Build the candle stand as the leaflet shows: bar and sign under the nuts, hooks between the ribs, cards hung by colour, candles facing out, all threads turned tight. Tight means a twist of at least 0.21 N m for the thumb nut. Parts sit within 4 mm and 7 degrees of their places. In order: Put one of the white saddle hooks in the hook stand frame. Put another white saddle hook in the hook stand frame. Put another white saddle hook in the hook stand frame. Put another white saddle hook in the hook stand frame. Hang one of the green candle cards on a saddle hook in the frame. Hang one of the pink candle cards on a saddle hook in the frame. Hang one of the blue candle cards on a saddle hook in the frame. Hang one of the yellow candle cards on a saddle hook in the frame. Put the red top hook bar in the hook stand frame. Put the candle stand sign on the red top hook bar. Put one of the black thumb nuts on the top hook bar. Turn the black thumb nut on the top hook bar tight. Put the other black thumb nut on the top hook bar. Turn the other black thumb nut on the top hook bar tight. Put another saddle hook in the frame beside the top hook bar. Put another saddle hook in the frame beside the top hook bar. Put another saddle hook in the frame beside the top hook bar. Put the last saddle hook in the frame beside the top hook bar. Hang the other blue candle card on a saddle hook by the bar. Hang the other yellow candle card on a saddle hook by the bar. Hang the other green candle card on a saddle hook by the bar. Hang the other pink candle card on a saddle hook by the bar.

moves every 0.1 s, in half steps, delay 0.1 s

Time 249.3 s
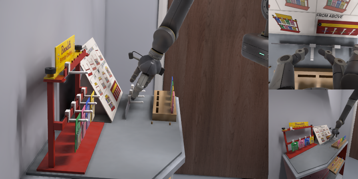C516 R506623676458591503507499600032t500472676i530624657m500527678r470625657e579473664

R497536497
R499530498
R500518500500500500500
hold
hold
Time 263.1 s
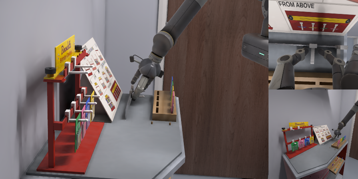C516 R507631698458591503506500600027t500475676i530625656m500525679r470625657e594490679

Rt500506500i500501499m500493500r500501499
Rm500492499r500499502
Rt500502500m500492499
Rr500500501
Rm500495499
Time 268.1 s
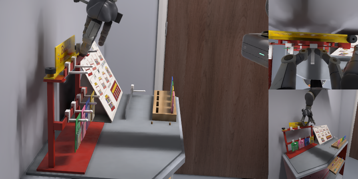C516 R463561581462592503506500600007t500482676i530626655m500513679r470627655e568441604

hold
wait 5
R500506498504502501500
R502512499508502502500
R503518497
R500522498
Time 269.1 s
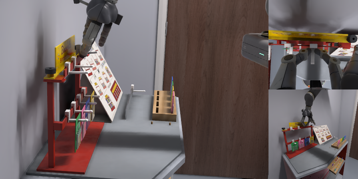C516 R463562581461592505507497600007t500482676i530626655m500513679r470627655e567441601

R500526502
R501524502
R500514500
R500504498
hold
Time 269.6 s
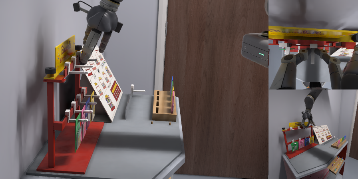C516 R464568581461592506507497600007t500482676i530626655m500513679r470627655e565443600

hold
Rt500501500m500500499r500501499
Rt500501500m500499500
Rt500499500m500501500r500501500
Rt500498500m500501500
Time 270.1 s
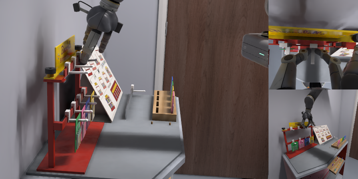C516 R464568581461592506507496600009t500482676i530626655m500514679r470626655e565443600

Rt500496500m500502500
Rt500495500m500504500
Rt500489499i500499501m500512499r500499501
Rt500492499
Rm500508499r500498502
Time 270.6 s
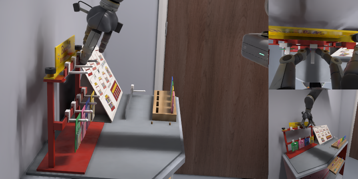C516 R464568581461592506507496600019t500477676i530626655m500519679r470627655e565443600

Rt500498500i500499501m500503500
hold
R502492500
R506482501
R515470500
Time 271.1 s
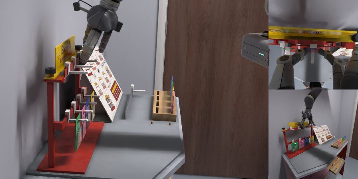C516 R464566581461592506507496600033t500471676i530625657m500527678r470625657e565443600

R523464498e529480507
R536470497
R552484499
R566490500
R573492506
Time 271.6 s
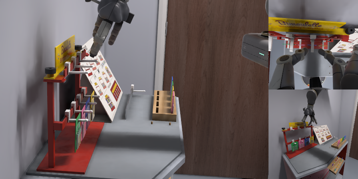C516 R474560580460592506507497600033t500471676i530625657m500527678r470625657e574437600

R568502525
R554512547
R536522569
R526530585
R523536597e503506544
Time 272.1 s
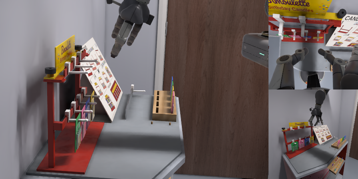C516 R489562592460592506507496600033t500471676i530625657m500527678r470625657e586431601

R525538605498500500500e501508554
R526538610e500510556
R526540610500500502500e499514560
R524540609
R524538609
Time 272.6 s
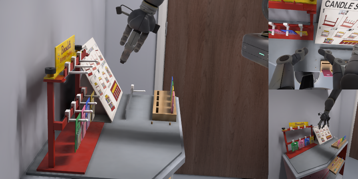C516 R496573622460591505507498600033t500471676i530625657m500527678r470625657e587433615

R526538610
R527538608500500502500
R527538608
R524538609
R524538609e536550594
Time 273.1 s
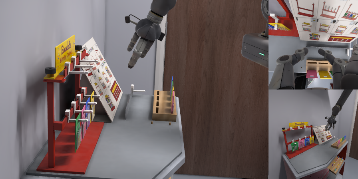C516 R503584652459591504506498600033t500471676i530625657m500527678r470625657e590441637

R525538607498502501500e545554594
R526538610e546558586
R527538608
R525538607
R525540607500500502500
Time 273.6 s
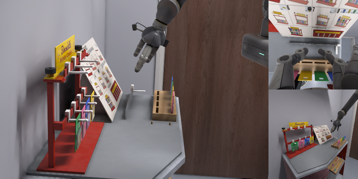C516 R509595682459591503507500600033t500471676i530625657m500527678r470625657e602457662

R518546601
R513552596
R501558585
R493562577e502584540
R486566565
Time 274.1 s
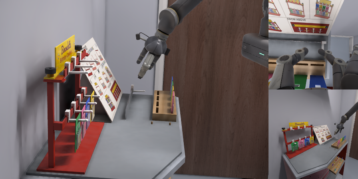C516 R513609709458591502506501600033t500471676i530625657m500527678r470625657e610479678

R484566556
R484554539502500500500
R486538523
R493518511
R497504503
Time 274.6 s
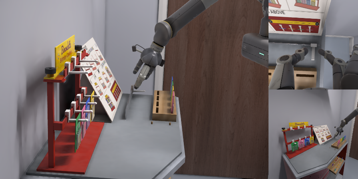C516 R509624720458591502506501600033t500471676i530625657m500527678r470625657e607499685

hold
hold
hold
R498514500
R496528499
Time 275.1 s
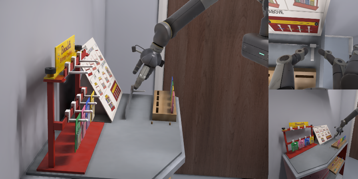C516 R509624721458591503506500600033t500471676i530625657m500527678r470625657e607499685

R496532499
R498528501
R502518500
hold
hold
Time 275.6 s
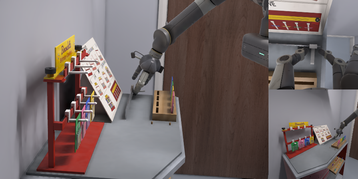C516 R508631721458591502506500600033t500471676i530625657m500527678r470625657e605504685

hold
Rt500510500i500501499m500495501r500503497
hold
Rt500511500m500495501
Ri500501499m500493500
Rm500493499
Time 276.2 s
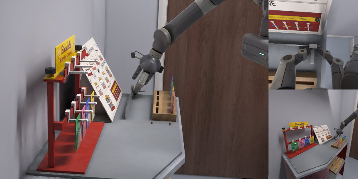C516 R508631721458591503506500600020t500479676i530626656m500523679r470626656e605504685

Rm500492499
Rm500494499
Rm500495499
Rt500501500m500493499
Rt500502500m500491498
Rt500503499
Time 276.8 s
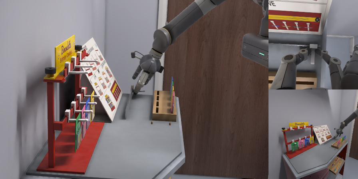C516 R508631721458591503506500600009t500482676i530626655m500514679r470626656e605504685

Rt500505498m500491496
R499498498t500506498
R499486498t500507497
R500474500
R500468500
R500470500
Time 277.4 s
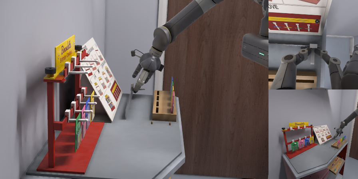C516 R508628721458591503506500600007t500483676i530626655m500513679r470626656e605502685

R500482500
R500494500
hold
R500500500
R500496498
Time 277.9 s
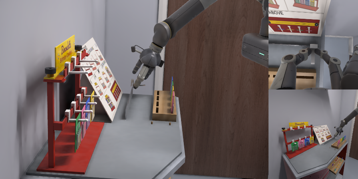C516 R508624721458591503506500600007t500483676i530626655m500514679r470626656e606499684

R498484491e507488498
R495468480e502470492
R492444465499500498500e496446484
R487424451499500496500e492426475
R483416436e488416466
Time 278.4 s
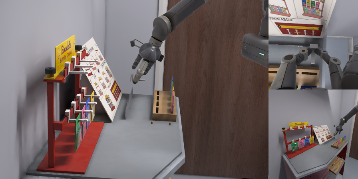C516 R507615715459591502506500600007t500483676i530626655m500514679r470626656e606492683

R484416426499498496500e487414460
R482424417e485418455
R479434410e483426452
R479444402499500498500e480432450
R478450400e476436447
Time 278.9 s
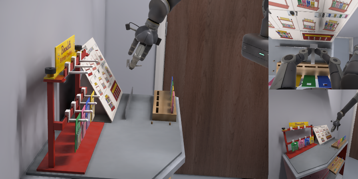C516 R503595695461592502506500600007t500483676i530626655m500514679r470626656e602469671

R478454398e475440444
R479458396e475444442
R479458396e476448438
R479458396e479452437
R479456396e483456436
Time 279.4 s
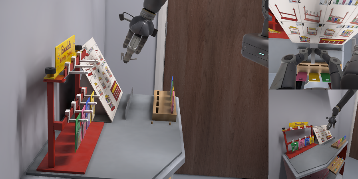C516 R496581664461592502506500600007t500483676i530626655m500514679r470626656e595451654

R478456398e485460436
R478458398e485464436
R479458396e487466437
R479458396e490470440
R478458398e492474442
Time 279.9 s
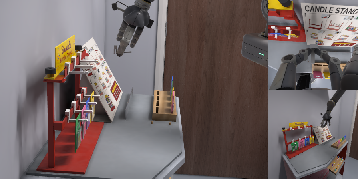C516 R490569635461592502506500600007t500483676i530626655m500514679r470626656e590440635

R471460402e488482448
R464464406e482490456
R450474419e468502469
R438484433e455514481
R430494449e447524491
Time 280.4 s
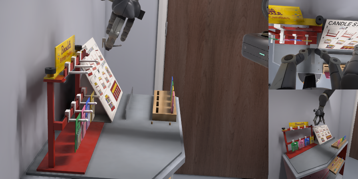C516 R480560610462592502506500600007t500483676i530626655m500514679r470626656e585436621

R431500464e445528497
R448502479e459522500
R466502489e473516499
R481500495e486510499
R490500498e494504500
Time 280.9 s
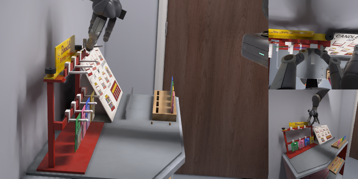C516 R466560602462592502506500600007t500483676i530626655m500514679r470626656e573442620

R494500499e496502499
Re498500500
hold
R500500500
hold
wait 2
